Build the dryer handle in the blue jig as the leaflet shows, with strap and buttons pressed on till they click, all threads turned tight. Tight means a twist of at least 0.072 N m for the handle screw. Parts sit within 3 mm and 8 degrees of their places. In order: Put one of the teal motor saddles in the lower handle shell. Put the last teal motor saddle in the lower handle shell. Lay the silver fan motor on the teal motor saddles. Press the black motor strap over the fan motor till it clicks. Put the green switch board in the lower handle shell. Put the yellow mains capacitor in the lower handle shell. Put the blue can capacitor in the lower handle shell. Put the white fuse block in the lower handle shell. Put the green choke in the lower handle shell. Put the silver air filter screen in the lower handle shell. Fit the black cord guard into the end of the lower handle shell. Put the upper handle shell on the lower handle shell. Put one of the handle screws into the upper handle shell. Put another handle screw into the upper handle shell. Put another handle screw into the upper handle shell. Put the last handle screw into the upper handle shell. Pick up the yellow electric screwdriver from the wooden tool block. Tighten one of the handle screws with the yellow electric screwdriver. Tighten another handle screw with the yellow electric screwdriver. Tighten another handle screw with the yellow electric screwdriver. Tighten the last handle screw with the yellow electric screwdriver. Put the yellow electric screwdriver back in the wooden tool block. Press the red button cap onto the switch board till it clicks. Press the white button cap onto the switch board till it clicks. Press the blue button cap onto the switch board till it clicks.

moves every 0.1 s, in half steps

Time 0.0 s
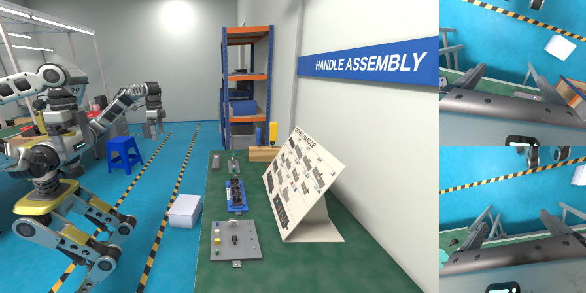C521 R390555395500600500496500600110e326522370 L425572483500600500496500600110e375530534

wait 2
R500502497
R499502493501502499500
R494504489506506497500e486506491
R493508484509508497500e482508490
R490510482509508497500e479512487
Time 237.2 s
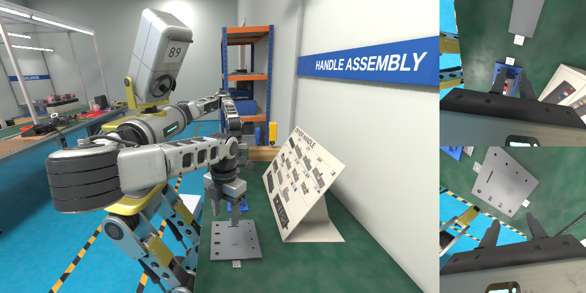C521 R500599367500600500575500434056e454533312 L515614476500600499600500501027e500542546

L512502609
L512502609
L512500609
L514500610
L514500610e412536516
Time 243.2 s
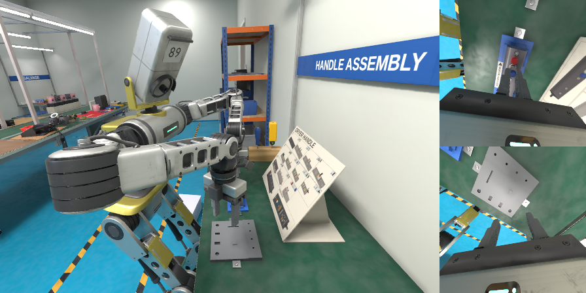C521 R500599367500600500575500434056e454533312 L513615453500600501600500501012e518537523

L499514476
L500506494
hold
hold
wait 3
L503498500
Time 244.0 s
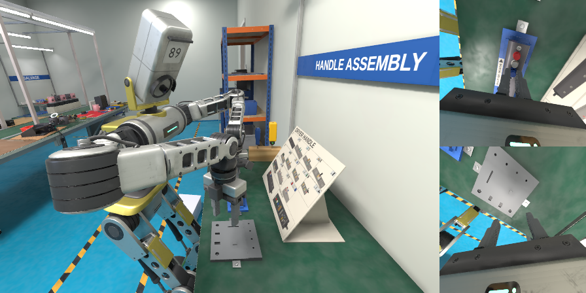C521 R500599367500600500575500434056e454533312 L512616452500600500600500501012e520538520

hold
hold
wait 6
L499502501
hold
L499504501
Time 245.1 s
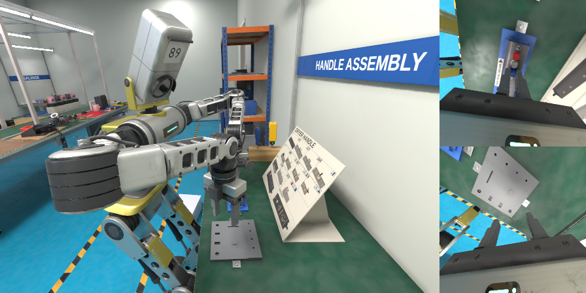C521 R500599367500600500575500434056e454533312 L513616452500600500600500501012e520538520

L499506501
L500506500
L500506500
hold
hold
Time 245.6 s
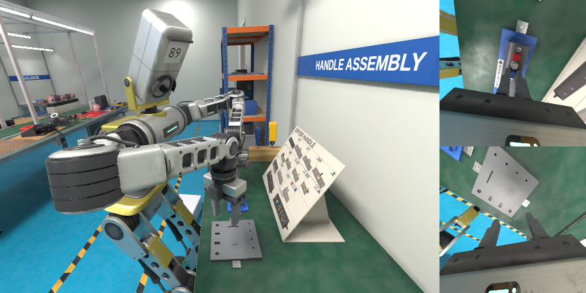C521 R500599367500600500575500434056e454533312 L513618452500600500600500501012e520539520

hold
L499502499
L500504500500500500510
L500502500500500500505
hold
L500500500
L500498500
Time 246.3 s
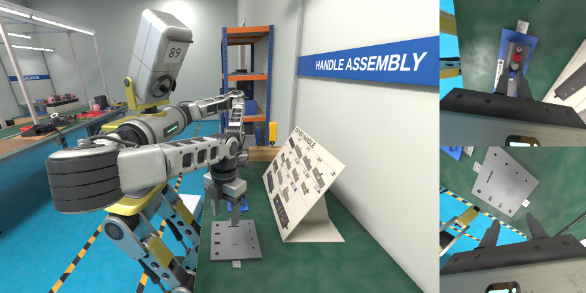C521 R500599367500600500575500434056e454533312 L512618452500600500600500501017e520539519

L500490500
L500482500
hold
L500496500
hold
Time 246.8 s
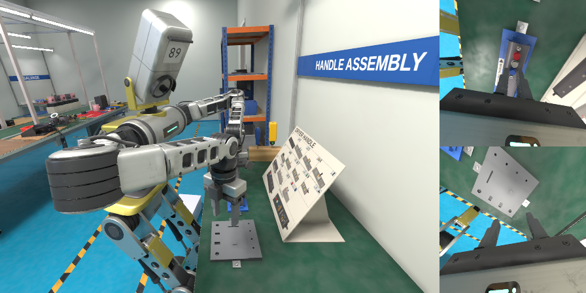C521 R500599367500600500575500434056e454533312 L512615452500600500600500501017e520538520

L500500500500500500483
hold
hold
hold
L500504500
L500512500
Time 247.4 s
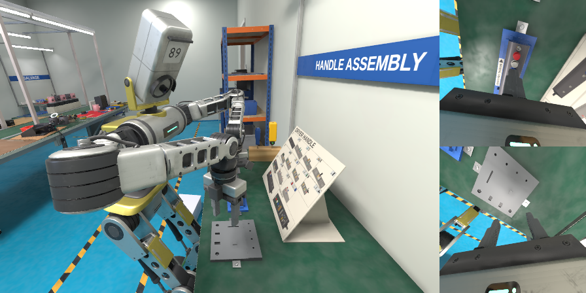C521 R500599367500600500575500434056e454533312 L512616452500600500600500501000e520538520

L500520500
L500524500
L499528501
hold
L499526501
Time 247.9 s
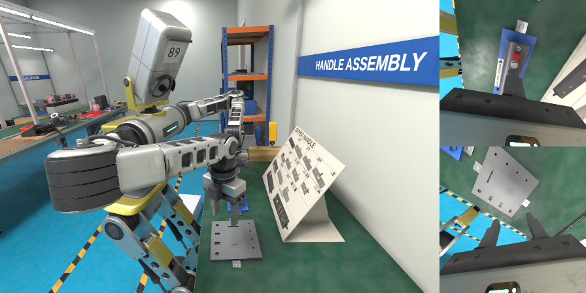C521 R500599367500600500575500434056e454533312 L513617452501600500600499501000e520538520

hold
hold
L499510501
L499492501
L499468501
L500442503e487466513
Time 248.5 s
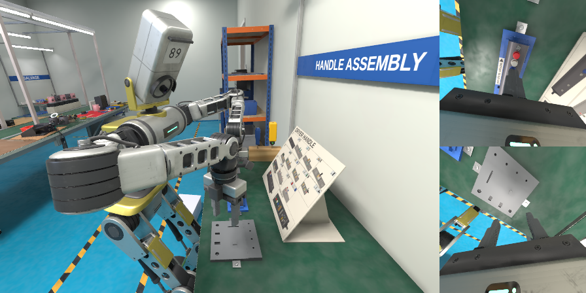C521 R500599367500600500575500434056e454533312 L512612452500600500600500501000e519537520

L504420513e477458525
L507410530500500500540e464462544
L514422559500500500540e447480569
L521446584500500500540
L525470599500500500519
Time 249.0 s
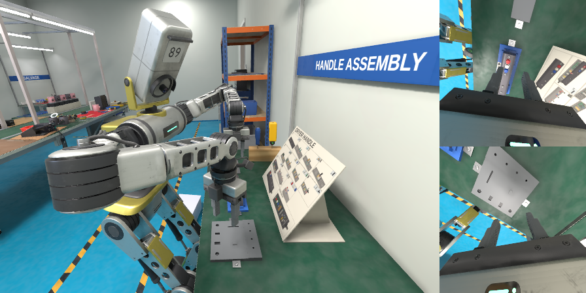C521 R500599367500600500575500434056e454533312 L516593466500600499600500501050e508531535

L525486599
L519504576
L512516550
L507516524
hold
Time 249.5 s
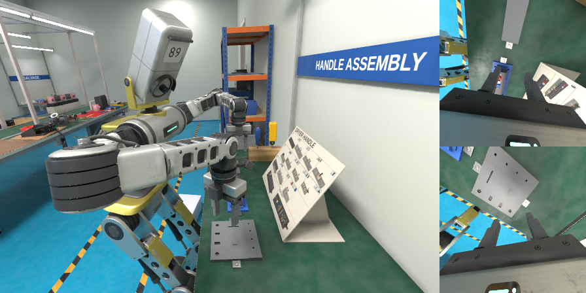C521 R500599367500600500575500434056e454533312 L520594481500600500600500501050e494539549

L500502500
hold
hold
hold
hold
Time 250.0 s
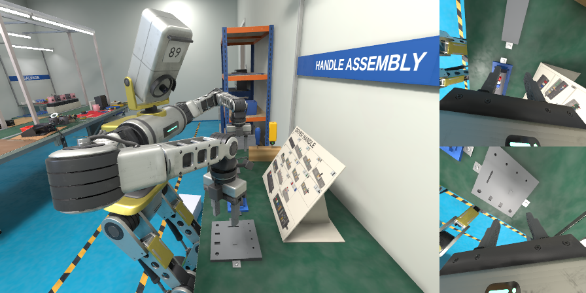C521 R500599367500600500575500434056e454533312 L520595481500600500600500501050e495539549

hold
hold
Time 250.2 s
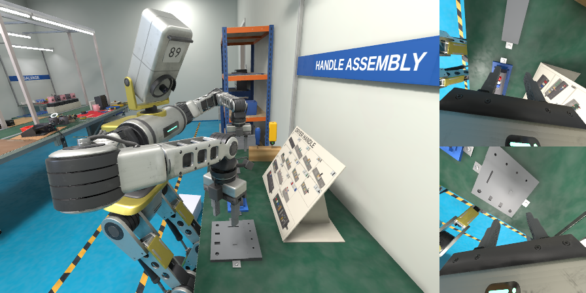C521 R500599367500600500575500434056e454533312 L520595481500600500600500501050e495539549

hold
hold
hold
hold
hold
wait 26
done
